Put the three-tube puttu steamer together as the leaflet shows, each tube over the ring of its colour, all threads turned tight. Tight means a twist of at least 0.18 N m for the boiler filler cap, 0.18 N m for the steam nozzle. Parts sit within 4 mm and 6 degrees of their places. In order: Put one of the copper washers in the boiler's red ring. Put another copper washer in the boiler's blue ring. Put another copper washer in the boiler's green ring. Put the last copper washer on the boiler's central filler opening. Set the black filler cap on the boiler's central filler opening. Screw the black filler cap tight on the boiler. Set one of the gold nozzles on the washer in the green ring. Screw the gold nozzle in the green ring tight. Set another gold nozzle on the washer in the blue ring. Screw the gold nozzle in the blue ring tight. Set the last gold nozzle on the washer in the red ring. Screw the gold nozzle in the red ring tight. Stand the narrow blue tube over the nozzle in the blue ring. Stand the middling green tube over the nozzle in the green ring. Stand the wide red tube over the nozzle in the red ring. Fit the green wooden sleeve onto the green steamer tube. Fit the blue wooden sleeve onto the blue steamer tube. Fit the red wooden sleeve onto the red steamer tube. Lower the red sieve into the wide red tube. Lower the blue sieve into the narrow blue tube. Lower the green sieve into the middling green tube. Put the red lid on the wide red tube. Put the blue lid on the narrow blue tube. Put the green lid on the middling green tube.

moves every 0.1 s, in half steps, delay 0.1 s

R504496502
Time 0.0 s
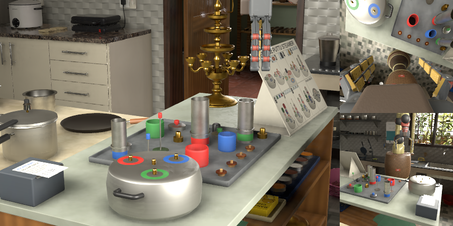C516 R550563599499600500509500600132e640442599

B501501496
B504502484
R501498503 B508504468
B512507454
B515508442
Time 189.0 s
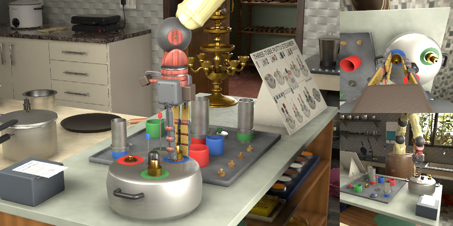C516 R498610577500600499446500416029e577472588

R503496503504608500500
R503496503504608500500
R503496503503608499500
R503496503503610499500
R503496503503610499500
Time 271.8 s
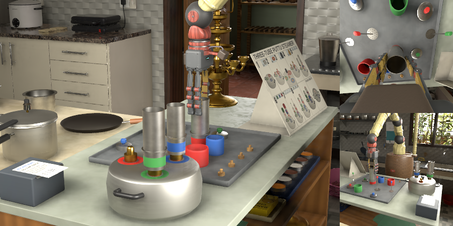C516 R517608673500600500551500586054e587471634

R500456496
R491432481
R483422460
R471422437
R462432422
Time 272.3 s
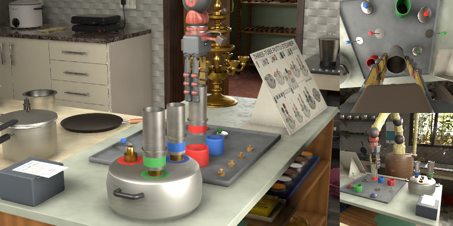C516 R514594667500600500551500586054e590465629

R459444414
R456450411
R458456407
R458462405
R457464405
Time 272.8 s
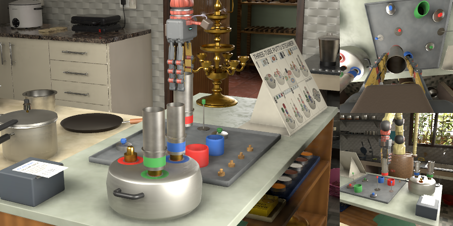C516 R503581643501600500551499586054e590461617

R454466406
R457470405
R457470405
R455472404
R455472404
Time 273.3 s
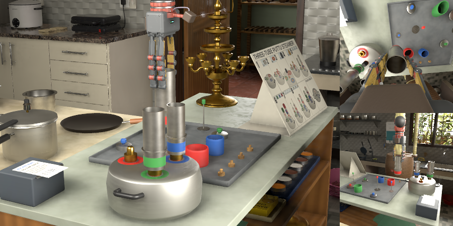C516 R490574617501600500551499586054e585461606

R455474404499500502500
R455476402
R457480403
R457482405
R460490413
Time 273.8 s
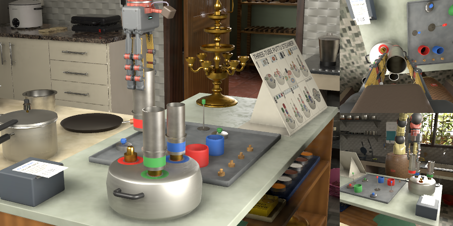C516 R477569590501600500551499586054e578466595

R466498424
R480508452
R491514476
R501512494
R504504500
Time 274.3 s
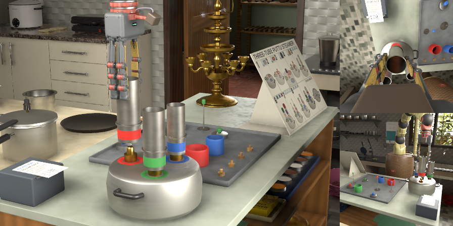C516 R470572575500600500551500586054e571472588

hold
hold
R503496499
hold
hold
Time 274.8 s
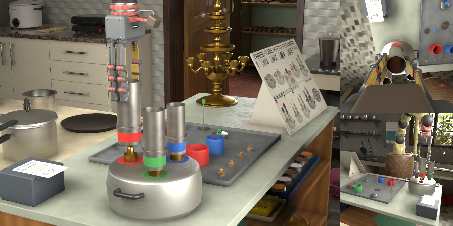C516 R470572575500600500551500586054e571473588

hold
hold
R504494502
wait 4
R505498502
R505502502
R505504502
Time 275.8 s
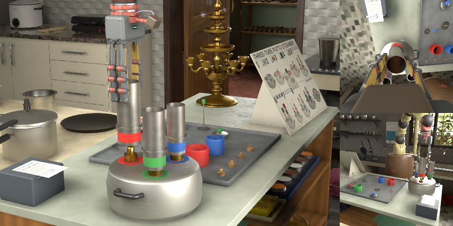C516 R470573576500600500551500586054e571473588

R504504502
R504506500
R504506500
R504504500
R504504502
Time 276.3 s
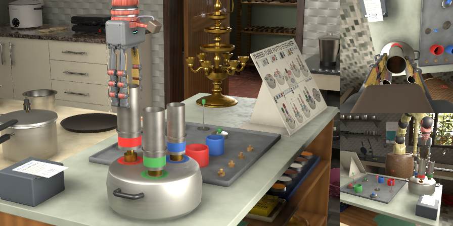C516 R470576576500600500551500586054e570474588

R505506502
R504506502
R504504502
R504504500
R504506500
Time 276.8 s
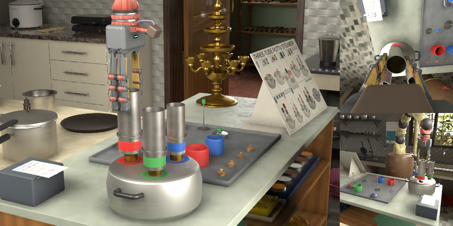C516 R470578576500600500551500586054e570474588

R504506500
hold
R504496502
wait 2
R504498502502500501510
hold
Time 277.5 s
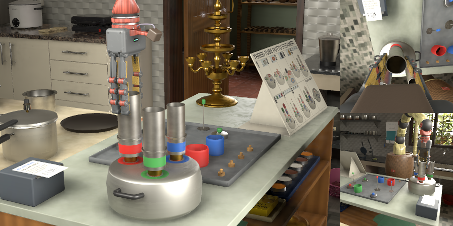C516 R470580576500600500551500586054e569475588

hold
hold
hold
hold
hold
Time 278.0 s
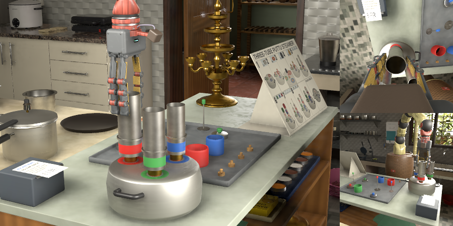C516 R470580576500600500551500586064e569475587

R504494500
hold
hold
hold
R502478501
R504458502500500500510
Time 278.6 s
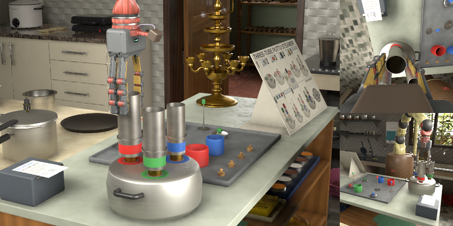C516 R471580576500600500551500586064e569475587

R505430504
R506420516
R506434551
R511468585
R513496606
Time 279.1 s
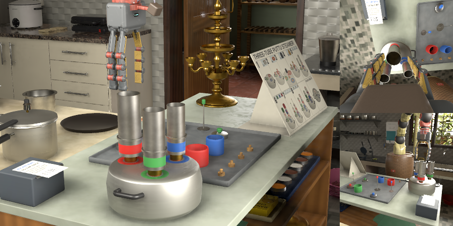C516 R471565580499600501551500586074e573470590

R511510610
R513518606
R513520604500500500500
R514522602
R514526602
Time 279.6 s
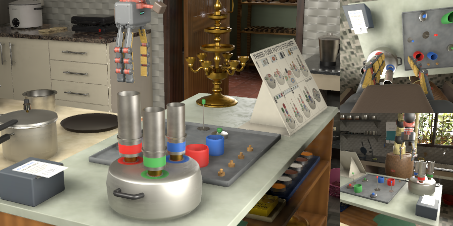C516 R473568609500600500551500586074e574469602

R513530604
R513530604
R514530602
R512530601
R513532600
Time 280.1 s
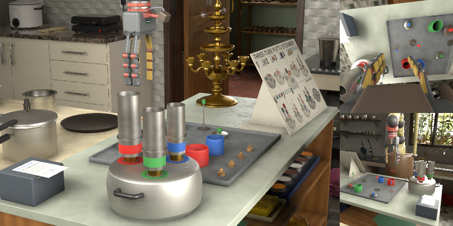C516 R475577636500600500551500586074e573473615

R513532600
R513534600
R513538600
R511540599
R512542597
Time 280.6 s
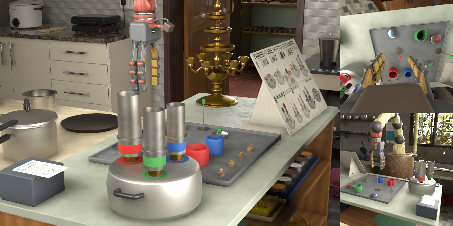C516 R478587664500600500551500586074e570480629

R513546595
R514550593
R512558588
R511562579
R510566561
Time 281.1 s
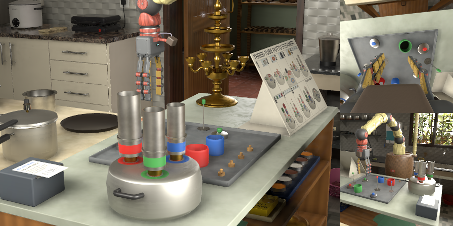C516 R480601689500600500551500586074e567494643

R508562543
R506548520
R504532506
R502516501
R503508499
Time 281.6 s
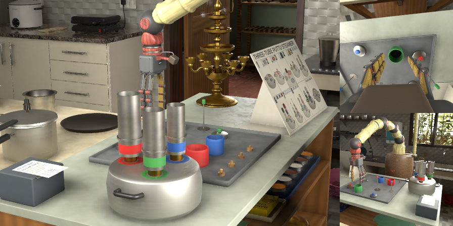C516 R481616699500600500551500586074e564505649

R504502500
hold
hold
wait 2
R503508499
R505524498
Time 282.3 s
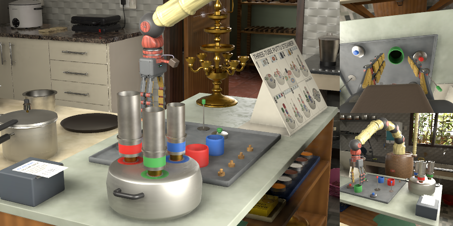C516 R481617699500600501551499586074e564506649

R505540498
R504542500
R504536500
R504524500499500502500
R503508499
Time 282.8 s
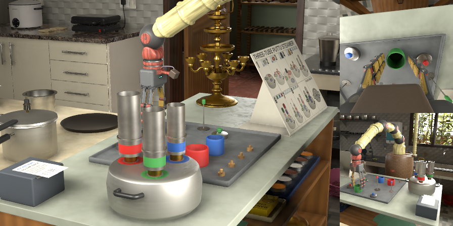C516 R481627699500600500551499586074e562511650

R504500500
hold
R504496500500500500479
hold
hold
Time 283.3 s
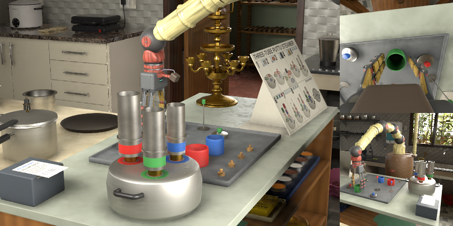C516 R481629699500600500551500586074e562512651

hold
hold
hold
hold
hold
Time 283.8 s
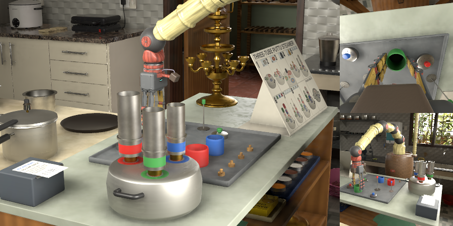C516 R481629699500600500551500586058e562512651

hold
hold
R503478499
R504456495
R507428484
R514414467
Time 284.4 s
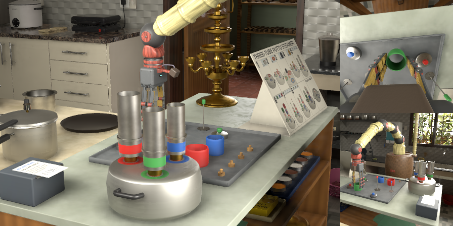C516 R481624698500600500551500586058e563509650

R518408449
R523414433
R524422421
R525430413
R523436407
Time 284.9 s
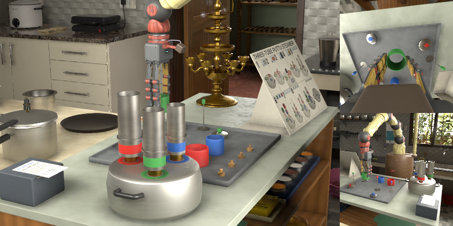C516 R486602682499600501551500586058e570488640

R522442405
R522446400
R520448400
R519452397
R515456395
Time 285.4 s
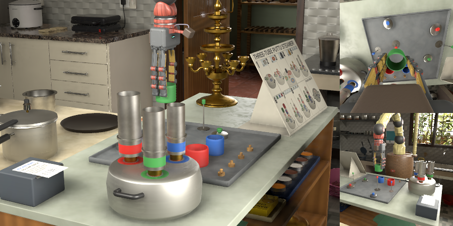C516 R492588656499600501551500586058e579471625

R513458395
R511460396
R509462395
R505462393
R502462392
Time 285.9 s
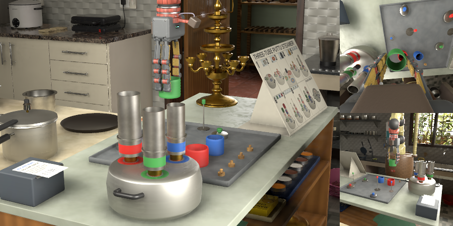C516 R494578627499600501551500586058e586462611

R502464392
R499466393
R494466393
R492466394
R490468393
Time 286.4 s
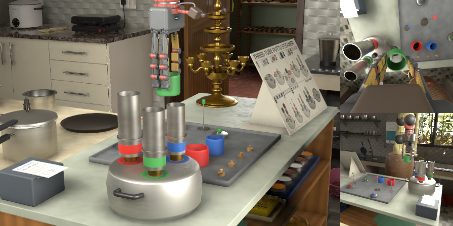C516 R494570598500600500551500586058e589458599

R487470394
R485470393
R484472392
R483476394
R481484404
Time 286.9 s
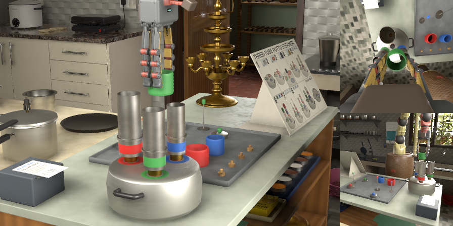C516 R489563569500600500551500586058e588459587

R481492418
R489504445
R496510470
R500508489
R503504499500500500500
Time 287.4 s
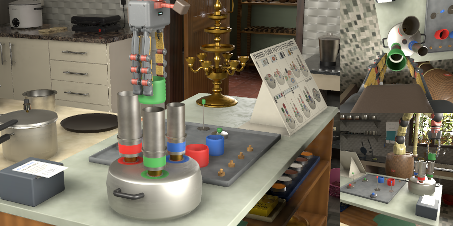C516 R485563552500600500551500586058e583463579

R504500502
hold
hold
hold
hold
hold
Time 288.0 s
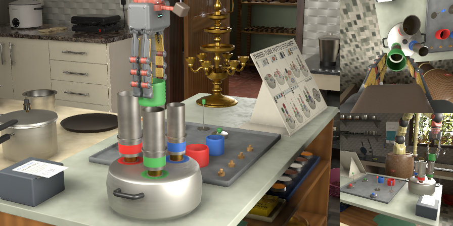C516 R485564552500600500551500586058e582464578

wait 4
R504498500
R506502501
R509506500
R506506501
R504504500
R504506502
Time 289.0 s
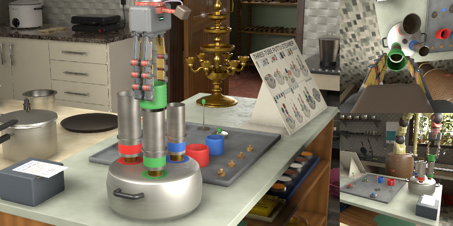C516 R486566552500600500551500586058e582464578

R504506502
R504506502
R504504500
R504506500
R504504502
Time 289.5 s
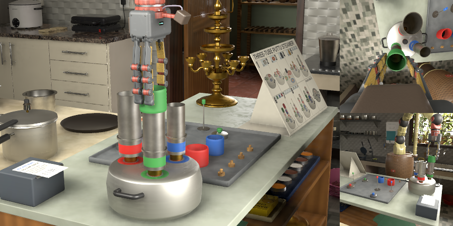C516 R486568552500600500551500586058e582465578

hold
hold
hold
R504512500
R504530500
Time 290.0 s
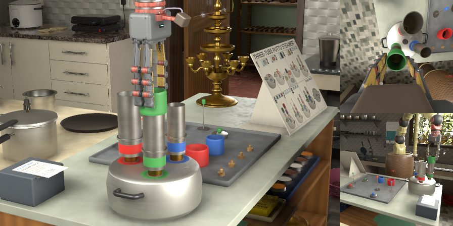C516 R486570552500600500551500586058e581465578

R504548500
R502554501
R504560502
R504558502
R503544499
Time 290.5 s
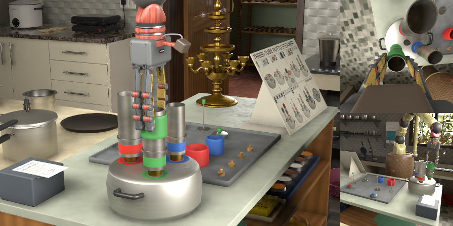C516 R486585552501600500551500586058e578470577

R503528499
R504514502
R504502502499500502500
R504498502
hold
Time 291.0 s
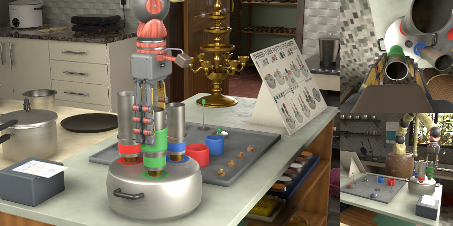C516 R486590552500600500551500586058e576472577

hold
hold
R504498502500500500511
hold
hold
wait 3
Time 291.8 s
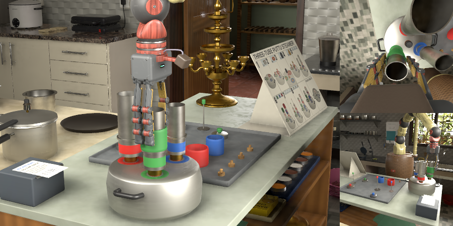C516 R486591552500600500551500586068e576473577

hold
hold
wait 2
R502478501
R502454501
R503424499
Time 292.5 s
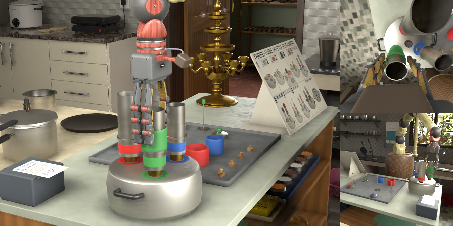C516 R486590552500600500551500586069e576472577

R507408505
R512404523
R523420547
R534454576
R541486596
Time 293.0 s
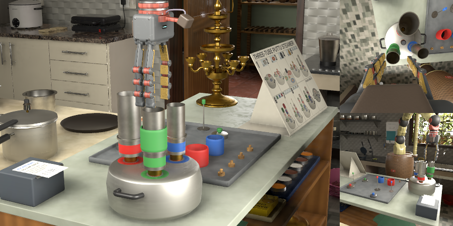C516 R488569557499600500551501586069e584463581

R546508605
R547514603
R546520601
R546522601
R546524601
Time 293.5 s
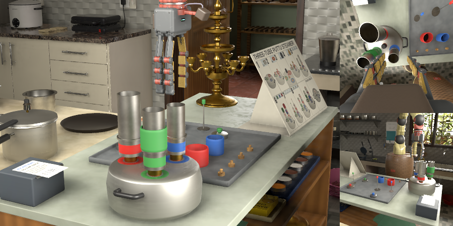C516 R499570584500600499551501586069e593456592

R546526601
R544530600
R544532600
R545534598
R545534598
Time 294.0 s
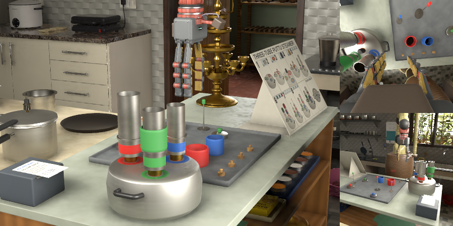C516 R510579611500600499551501586069e598454603

R543540597
R542544595
R541550590
R540556587
R538564582
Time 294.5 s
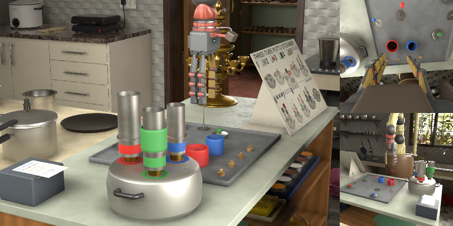C516 R520591636500600499551501586069e598457613

R533574573500500500500
R526578555
R519576537
R510558517
R505538504
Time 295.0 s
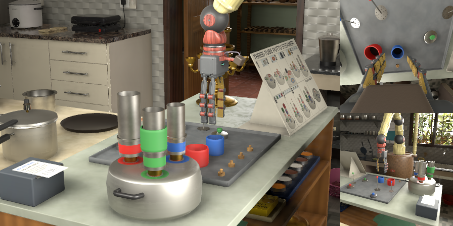C516 R527611654500600499551501586069e592466625

R503520499
R504510500
hold
R502498501
hold
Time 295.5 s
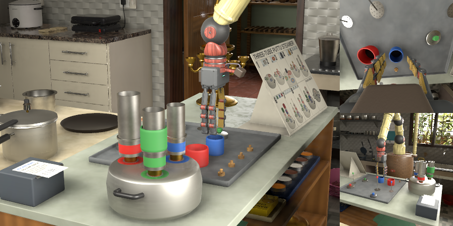C516 R527617654500600500551500586069e589469626

hold
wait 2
R502510501
R502524501
R504540502
R502546501
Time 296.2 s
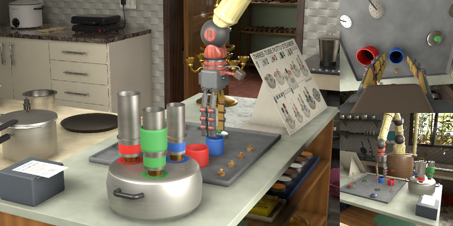C516 R527620654500600500551500586069e588471627

R503540499
R504526500
R504510500
hold
hold
